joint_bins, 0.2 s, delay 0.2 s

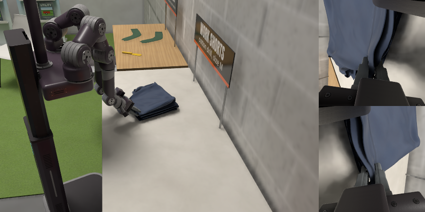R joints -34 58 88 38 -147 53 93, 405 -69 857, 76 0 -65, 65 -1 76, 17. L joints -35 59 85 40 -146 53 93, 407 68 856, 76 1 -64, -64 0 -76, 17. Torso joints 918. Base. Camera -233 -1406 1857, 43 72 -54, 87 -50 2

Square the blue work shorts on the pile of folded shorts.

128 125 129 130 128 128 128 19 128 125 130 130 128 128 128 16 128 128 128 128
